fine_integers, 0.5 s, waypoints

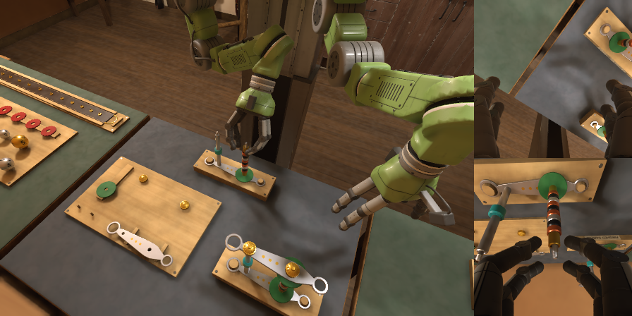R 346 71 1028, 58 0 -82, 0 100 0, 27, tips 18 -21 147, 18 22 146, -18 21 147, -18 -21 147. L 422 395 1081, 0 0 -100, 59 -81 0, 126, tips 18 74 147, 18 -74 147, -18 -74 147, -18 74 147. Base. Camera 768 258 1540, -57 -28 -77, -45 89 1
34643,7072,102775,53,25263,18,2710,1827,-2117,14687,1842,2194,14646,-1842,2057,14668,-1842,-2061,14652,42166,39488,108076,29853,9748,-27,12610,1842,7400,14658,1842,-7407,14654,-1842,-7407,14654,-1842,7407,14654,0,0,0

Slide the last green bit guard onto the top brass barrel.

36529,4219,106315,117,25305,-71,6409,1827,-4183,14695,1842,4158,14655,-1842,4220,14676,-1842,-4209,14659,42188,39430,108094,29856,9751,-20,12610,1842,7400,14657,1842,-7407,14654,-1842,-7406,14654,-1842,7408,14654,28,-4,0
